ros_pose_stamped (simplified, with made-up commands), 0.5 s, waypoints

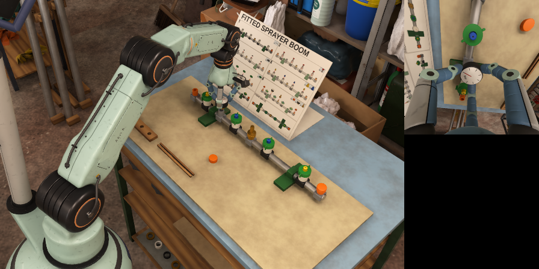R 588 139 126, -1 0 -100, -94 35 1, 37, tips 0 -27 146, 23 14 146, -22 13 146. Base. Camera -195 -683 1104, 46 54 -71, 76 -65 0
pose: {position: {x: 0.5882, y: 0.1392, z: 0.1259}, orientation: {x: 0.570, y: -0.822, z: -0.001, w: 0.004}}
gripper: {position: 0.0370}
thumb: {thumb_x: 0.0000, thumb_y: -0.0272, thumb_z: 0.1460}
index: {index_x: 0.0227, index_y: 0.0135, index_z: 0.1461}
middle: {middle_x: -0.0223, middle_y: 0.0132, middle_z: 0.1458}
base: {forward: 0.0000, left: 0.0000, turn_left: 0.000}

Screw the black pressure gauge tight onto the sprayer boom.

pose: {position: {x: 0.5967, y: 0.1474, z: 0.1191}, orientation: {x: 0.664, y: -0.748, z: -0.002, w: -0.001}}
gripper: {position: 0.0228}
thumb: {thumb_x: 0.0000, thumb_y: -0.0146, thumb_z: 0.1410}
index: {index_x: 0.0070, index_y: 0.0043, index_z: 0.1391}
middle: {middle_x: -0.0083, middle_y: 0.0042, middle_z: 0.1389}
base: {forward: -0.0001, left: -0.0004, turn_left: 0.000}
